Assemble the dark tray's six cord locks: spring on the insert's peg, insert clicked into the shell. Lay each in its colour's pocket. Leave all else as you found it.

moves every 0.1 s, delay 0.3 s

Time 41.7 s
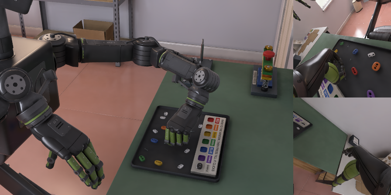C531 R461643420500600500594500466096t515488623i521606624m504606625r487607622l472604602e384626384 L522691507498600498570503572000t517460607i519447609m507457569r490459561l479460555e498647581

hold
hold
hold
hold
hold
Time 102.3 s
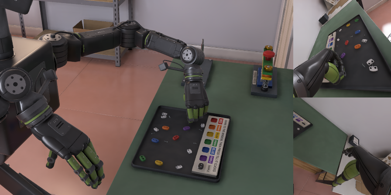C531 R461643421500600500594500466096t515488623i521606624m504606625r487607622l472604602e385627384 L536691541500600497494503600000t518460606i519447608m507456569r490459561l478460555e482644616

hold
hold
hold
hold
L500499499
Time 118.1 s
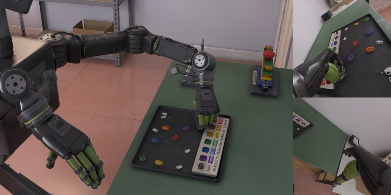C531 R461643421500600500594500466096t515488623i521606624m504606625r487607622l472604602e385626384 L543694534491600496489503599000t517460606i519447608m506456569r490459561l478460555e489646606

L500498500
L501498500
hold
L500499500
L500499501
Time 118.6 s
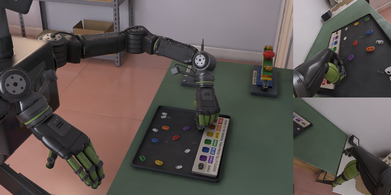C531 R461643421500600500594500466096t515488623i521606624m504606625r487607622l472604602e385626384 L543694534491600496489503599000t517460606i519447608m506456569r490459561l478460555e489646606

hold
L500499500
hold
hold
hold
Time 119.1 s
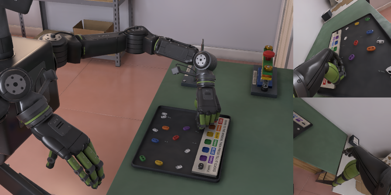C531 R461643421500600500594500466096t515488623i521606624m504606625r487607622l472604602e385626384 L544694534491600496489503599000t517460606i519447608m506456569r490459561l478460555e489646605

hold
L500499501500506499500t500496499i501505497m500500499r499499498l501500499
L500499501500511499500t500495498m500500497l500499498
L501499500500513500500r500500497
L501499500500514500500i501505497m500500497r500499497l500499498
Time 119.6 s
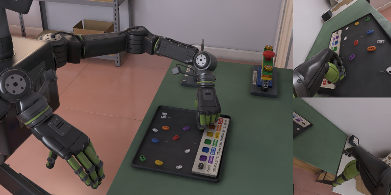C531 R461643421500600500594500466096t515488623i521606624m504606625r487607622l472604602e385626384 L544694534491600496490503599000t517460606i519447608m506456569r490459561l478460555e490647605

L501499501500514500500m500499497l500499498
L502498501500512500500
L502498501500508500500
L502499500t501494497i501503499r500499499l500500499
L501499500
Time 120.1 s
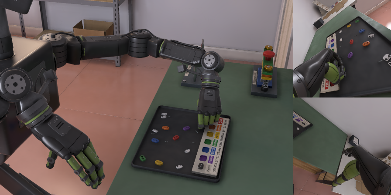C531 R461643421500600500594500466096t515488623i521606624m504606625r487607622l472604602e385626384 L545694535491600498515504599000t517460607i519448607m507456564r490458557l478458552e493647597

Lm500499499
Li500504498
hold
L499499500
L498499501e500496502
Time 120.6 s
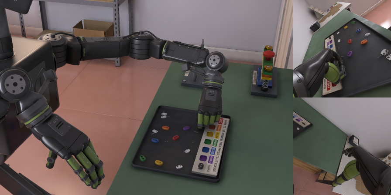C531 R461643421500600500594500466096t515488623i521606624m504606625r487607622l472604602e385626384 L545694535491600498520504598000t518459607i520448607m507455563r490457556l478458551e494647595

L497499501t500496498i501503499
L496499501m500501501l501501500
L494499502r500501500
L494499502m500501502r500501501l501501501
L495499502
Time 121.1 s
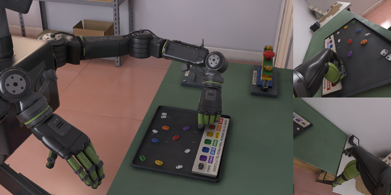C531 R461643421500600500594500466096t515488623i521606624m504606625r487607622l472604602e384626384 L545694535491600498519504598000t518459607i519448607m507454562r490457556l478458551e494646597

L496499501t500495497i500504498
Lm500500499r500499499l500499500
Lm500499499l500499499
Lt501495497
Lm500500499
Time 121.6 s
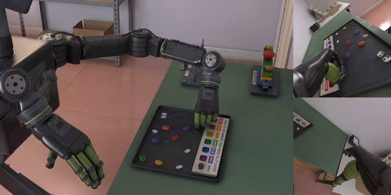C531 R461643421500600500594500466096t515488623i521606624m504606625r487607622l472604602e384626384 L542694536491600498519504598000t517459606i520448608m507456564r490458557l478459552e493647599

Lm500500499
hold
Lt500498499i500502499
Li500501499m500501502r500501501l501501501
Lm500501504r500501502l501501502
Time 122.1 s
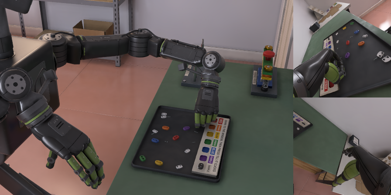C531 R461643421500600500594500466096t515488623i521606624m504606625r487607622l472604602e384626384 L542694536491600498519504598000t517459606i519448608m507455563r490457556l478458551e493647599

Lt501498498r500501503l501501503
Lm500500503
Lr500501502
hold
Lm500500501l500501501
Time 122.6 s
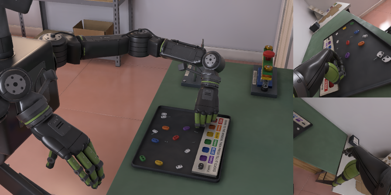C531 R461643421500600500594500466096t515488623i521606624m504606625r487607622l472604602e384626384 L542694536491600498519504598000t517459606i519448607m507456566r490458559l479459553e493647599

hold
hold
hold
Lt500499499
hold
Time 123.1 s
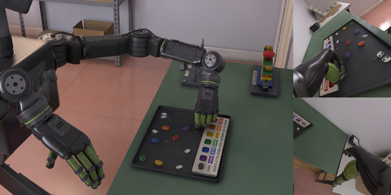C531 R461643421500600500594500466096t515488623i521606624m504606625r487607622l472604602e384626384 L542694536491600498519504598000t518459606i519448607m507456568r490459560l479460555e493647599

hold
Li500501500
Lt500502500i500497500m500500502r499500502l500500501
Lt500508500i499490500m499500505l500500503
Lt500512500i499487500m499500505r500500502l500501504
Lt500510501i498489501m500501504r500500502
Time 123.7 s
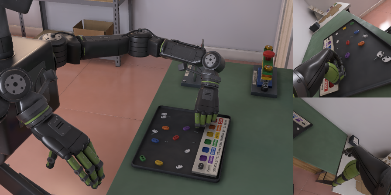C531 R461643421500600500594500466096t515488623i521606624m504606625r487607622l472604602e384626384 L542694536491600498519504598000t517460606i519447607m507456568r490459561l479460555e493647599

Lm500500502r500500502l500500502
Lr500500502l501500501
Li500500499r500500502
Li500501500m500500501
hold
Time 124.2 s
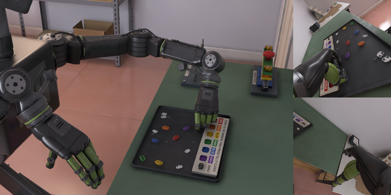C531 R461643421500600500594500466096t515488623i521606624m504606625r487607622l472604602e384626384 L542694536491600498519504598012t517472607i517434608m506456574r490459565l479461560e493647599

Lr500501501
L500499500500503499500t500495500i501505500
L501498498499514495500
L502497496498523492500i501505500
L501498497498517494500i500505500
L500500500
Lt500498500
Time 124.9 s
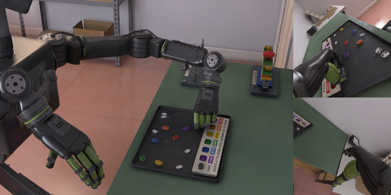C531 R461643421500600500594500466096t515488623i521606624m504606625r487607622l472604602e384626384 L543694535497600497537504593005t517468607i518439608m506457574r490460566l479461560e494647595

Lt500497499
hold
Lt500501499i500501499
Lt501499499i501504498m500500499r500500499l500500499
Lt500500501i500500499m500499500r500499500l500499500
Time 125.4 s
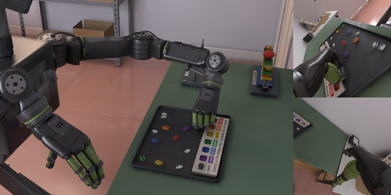C531 R461643421500600500594500466096t515488623i521606624m504606625r487607622l472604602e384626384 L544694535499600497542504591000t517464606i518442608m506457574r490460566l479461560e495647594

Lt500497499i500503499m500500499r500500499l500500499
L499498500t500494497i501505497m500500497r500500497l500500498
L499497500t500499499i500501500m500501500r500500501l500501500
L499499500t500497499i500502499m500500499r500500499l500500499
Lt500502502i499496502m500500502r500500502l500500502
hold
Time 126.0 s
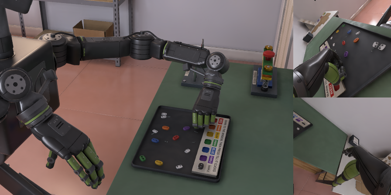C531 R461643421500600500594500466096t515488623i521606624m504606625r487607622l472604602e384626384 L544694535499600497542504591000t518461604i519447606m506457572r490460564l479461558e495647594

hold
hold
hold
L500498500
hold
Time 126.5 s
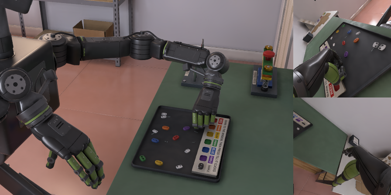C531 R461643421500600500594500466096t515488623i521606624m504606625r487607622l472604602e384626384 L544694535499600497542504591000t518462606i519443607m506457574r490460566l478461560e495647594

L499500500
hold
hold
hold
Lt500495500i501504500
hold
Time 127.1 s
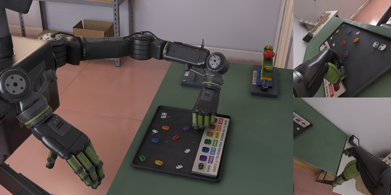C531 R461643421500600500594500466096t515488623i521606624m504606625r487607622l472604602e384626384 L544694534499600497542504591000t518463606i519443607m506457574r490460566l478461560e495647594

hold
Lt500500499i499500500
Lt500499499i500502499m500500498r500500498l501500498
Lm500500497r500500497
Lm500500497l501500497
Lm500500497r500500497
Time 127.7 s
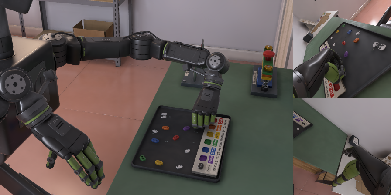C531 R461643421500600500594500466096t515488623i521606624m504606625r487607622l472604602e384626384 L544694534499600497542504591000t518459606i519446608m506457574r490460566l478461560e495647594

Lt500498499r500499498l500499498
Lm500500498r500499498
L500497501l500499499
L500494501
L499490500l500500499
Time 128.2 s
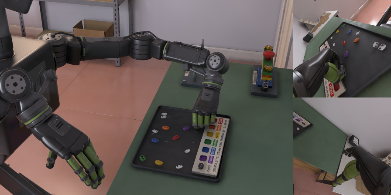C531 R461643421500600500594500466096t515488623i521606624m504606625r487607622l472604602e384626384 L544694534499600497542504591000t517459606i519447607m507457570r490460562l479460556e495647594

L501489499t500499499
L507490498t500501500i500499500m500500502r500500502l500500501
L508493498t500503500i499497500m500501503r500501503l500501504
Lt500504501m500501504
Lm500500502r500500502
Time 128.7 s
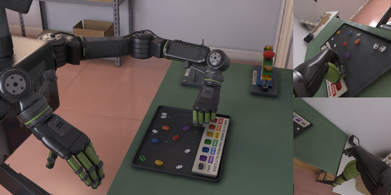C531 R461643421500600500594500466096t515488623i521606624m504606625r487607622l472604602e384626384 L544691534499600497542504591000t517459606i519447607m507457569r490459561l478460555e495646592

Lm500500502r500500502l501500501
L499499500m500499502
hold
hold
hold
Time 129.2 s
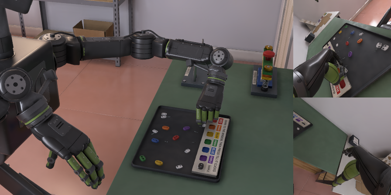C531 R461643421500600500594500466096t515488623i521606624m504606625r487607622l472604602e384626384 L546690534499600497542504591000t517463607i519444608m507457573r490460565l479461559e496645591

hold
hold
hold
hold
hold
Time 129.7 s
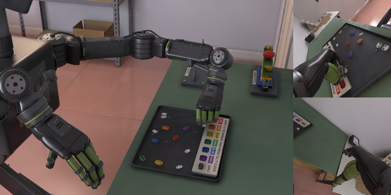C531 R461643421500600500594500466096t515488623i521606624m504606625r487607622l472604602e384626384 L546690534499600497542504591000t517463607i519444608m507457574r490460566l479461559e496645591

hold
hold
hold
hold
hold
